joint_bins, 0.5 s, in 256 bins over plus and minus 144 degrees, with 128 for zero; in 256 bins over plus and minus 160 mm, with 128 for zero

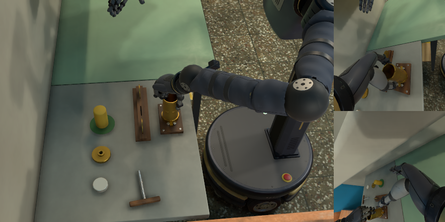R joints 37 34 -27 105 -117 58 -93, 601 -81 253, 7 96 -28, 91 -18 -38, 96, tips 15 -12 123, 21 106 124, 4 106 125, -13 107 122, -28 104 102. L joints 100 64 -122 112 96 -31 -16, 481 219 104, 0 1 -100, -55 84 1, 56, tips 15 -11 124, 23 -82 125, 6 -83 125, -10 -41 65, -21 -39 59. Torso joints 723. Camera 593 1014 1057, -8 -62 -78, -99 11 1

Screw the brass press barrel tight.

128 128 128 128 128 128 128 255 128 128 128 128 128 128 128 128 128 128 128 128 128 128 128 123 129 134 137 89 117 185 148 128 128 128 128 128 128 128 128 128 128 129 129 128 128 128 126
